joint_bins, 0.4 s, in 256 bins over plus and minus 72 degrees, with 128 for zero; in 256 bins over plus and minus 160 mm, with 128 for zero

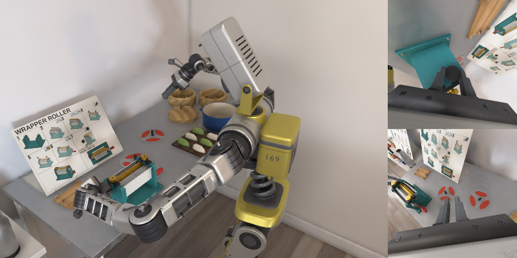R joints 83 64 -61 117 -97 68 19, 491 -194 1160, 59 41 -70, 57 -82 0, 13. L joints 61 69 -75 85 -41 52 49, 500 272 967, 30 -78 -54, 75 -16 65, 32. Torso joints 454. Base. Camera -201 998 1794, 36 -78 -51, -91 -41 -1

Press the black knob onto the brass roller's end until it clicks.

128 128 128 128 128 128 128 30 128 128 128 128 128 128 128 0 128 128 128 128
